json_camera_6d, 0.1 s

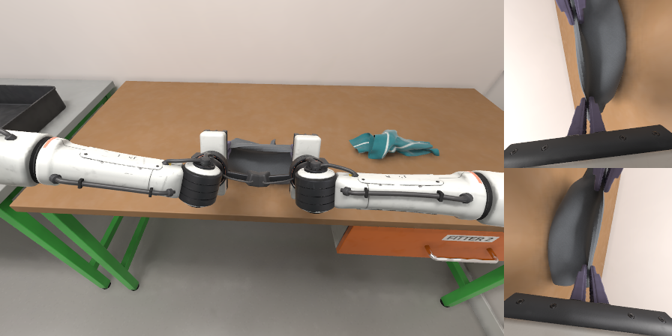R 114 -46 612, 6 -30 95, 3 -95 -30, 8. L -69 -55 618, 6 -31 95, -2 95 31, 7. Base. Head 3 46. Camera 1333, 0 -70 -72
{"right": {"position": [0.114, -0.046, 0.612], "rotation": [-0.998, -0.044, 0.047, 0.028, -0.952, -0.305], "gripper": 0.008}, "left": {"position": [-0.069, -0.055, 0.618], "rotation": [0.998, 0.040, -0.045, -0.024, 0.951, 0.309], "gripper": 0.007}, "base": [0.000, 0.000, 0.000], "head": [0.050, 0.798]}

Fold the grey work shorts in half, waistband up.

{"right": {"position": [0.102, -0.021, 0.613], "rotation": [-0.998, -0.045, 0.046, 0.028, -0.944, -0.330], "gripper": 0.004}, "left": {"position": [-0.081, -0.030, 0.619], "rotation": [0.998, 0.041, -0.044, -0.024, 0.945, 0.325], "gripper": 0.007}, "base": [0.000, 0.000, 0.000], "head": [0.047, 0.800]}
